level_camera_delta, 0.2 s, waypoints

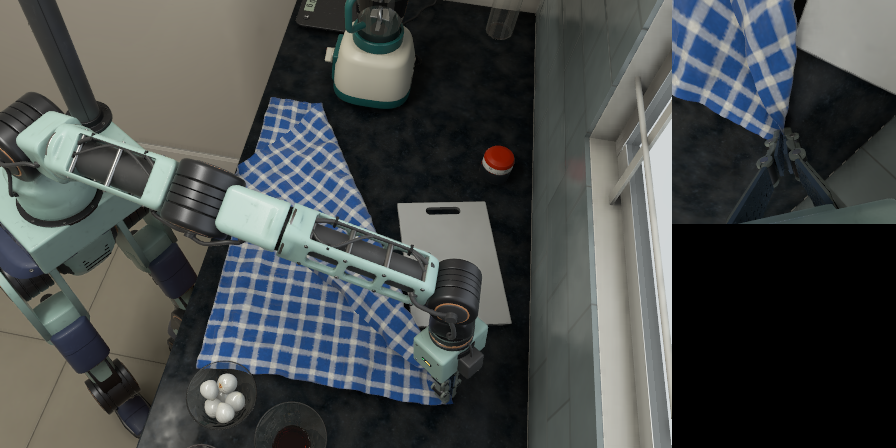R 209 1002 346, 12 99 -12, 77 -1 64, 2. Camera 1029, 2 83 56, 100 -3 0

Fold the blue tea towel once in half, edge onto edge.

R497491500500500500499
